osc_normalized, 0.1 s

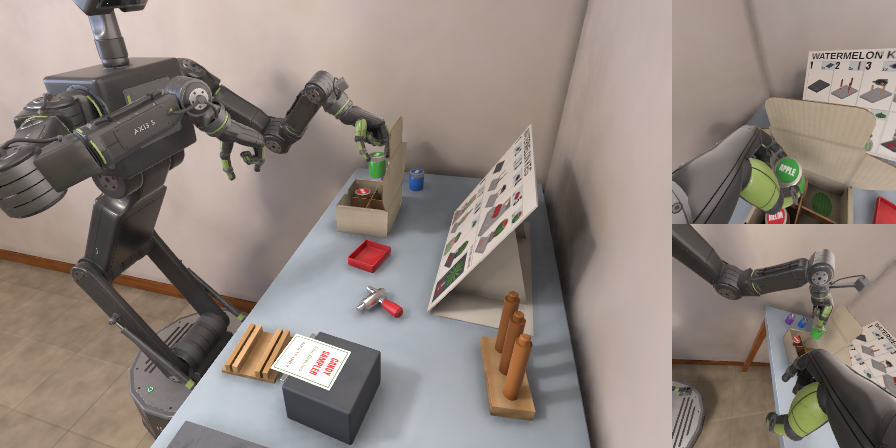R 400 -90 216, -13 7 -99, 52 85 0, 31, tips 16 15 124, 15 78 125, 7 44 75, -10 40 66, -22 40 59. L 645 152 181, 31 -35 -88, -75 -66 -1, 25, tips 15 -19 124, 15 -73 126, 6 -45 63, -10 -43 56, -22 -42 51. Base. Camera 896 -825 571, -31 80 -51, 94 33 -5

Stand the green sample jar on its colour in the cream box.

[0.000, 0.000, 0.000, 0.000, 0.000, 0.000, 0.35, 0.000, 0.000, 0.000, 0.000, 0.000, 0.000, 0.000, 0.000, 0.000, 0.000, 0.000, 0.000, 0.000, 0.000, 0.000, 0.028, -0.125, -0.057, 0.015, 0.027, 0.089, 0.80, 0.000, 0.000, 0.000, 0.000, 0.000, 0.000, 0.000, 0.000, 0.000, 0.000, 0.000, 0.000, 0.000, 0.000, 0.000, 0.000, 0.000, 0.000]
